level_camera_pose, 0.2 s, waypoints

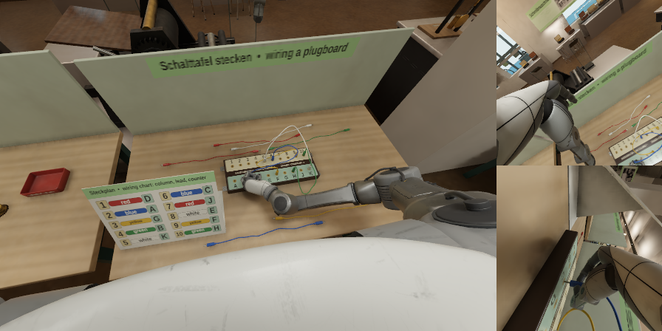R 16 743 396, -4 46 89, -100 -8 0, 0, tips 18 40 122, 19 63 124, 7 48 68, -11 47 60. L 13 138 441, 0 100 0, 18 0 -98, 73, tips 9 10 133, 16 -112 134, 6 -47 80, -11 -44 71. Base. Head -10 59. Camera 1610, 0 86 51, 100 0 0
R504686349496546589400492500000t500500500i500500500m500500500r500500500 L503534360500600500518500402073t500500500i500500500m500500500r500500500 B500500500 E500500

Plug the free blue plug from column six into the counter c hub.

R504687349496546589400493500000t502514495i503486493 L503534360500600500518500402074i500500501m500499500
